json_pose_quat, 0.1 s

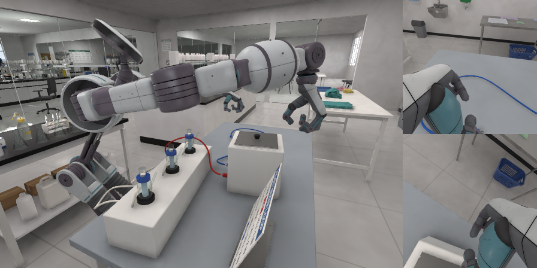R 881 -247 1114, -45 17 -88, 82 -31 -48, 15, tips 24 31 134, 26 79 136, 9 54 93. L 696 377 1021, -8 -51 -85, -99 -6 13, 19, tips 25 -31 133, 25 -86 135, 9 -54 93. Base. Camera 594 -1017 1360, -8 94 -33, 100 8 -2
{"right": {"position": [0.881, -0.247, 1.114], "rotation": [0.203, -0.796, -0.553, 0.140], "gripper": 0.015, "thumb": [0.024, 0.031, 0.134], "index": [0.026, 0.079, 0.136], "middle": [0.009, 0.054, 0.093]}, "left": {"position": [0.696, 0.377, 1.021], "rotation": [0.225, 0.713, -0.647, 0.149], "gripper": 0.019, "thumb": [0.025, -0.031, 0.133], "index": [0.025, -0.086, 0.135], "middle": [0.009, -0.054, 0.093]}, "base": [0.000, 0.000, 0.000]}

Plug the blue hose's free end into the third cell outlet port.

{"right": {"position": [0.855, -0.223, 1.147], "rotation": [0.203, -0.796, -0.553, 0.142], "gripper": 0.010, "thumb": [0.025, 0.036, 0.133]}, "left": {"position": [0.698, 0.404, 0.978], "rotation": [0.200, 0.672, -0.697, 0.154], "gripper": 0.020, "index": [0.025, -0.087, 0.135]}}
